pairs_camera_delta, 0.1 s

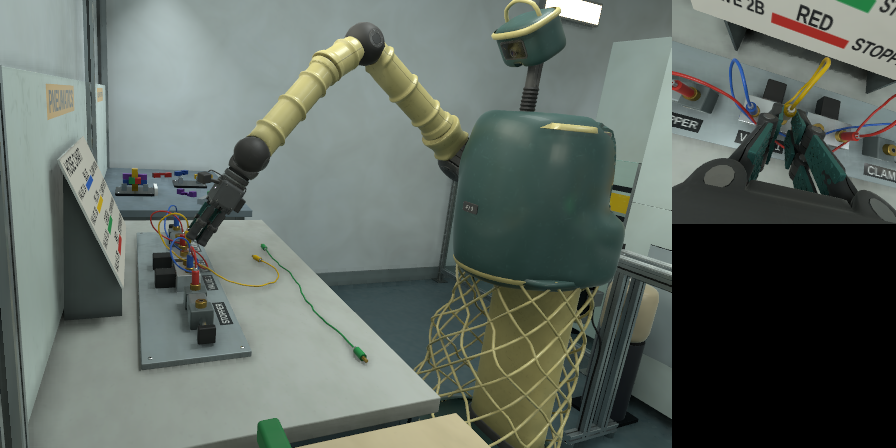R -332 25 1109, -56 83 -1, -40 -26 88, 14. Camera 448, 10 -97 -24

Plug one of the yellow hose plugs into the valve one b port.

position x=-2 y=+13 z=+3 rotation rx=+0.0 ry=+0.0 rz=+0.1 grip=-14
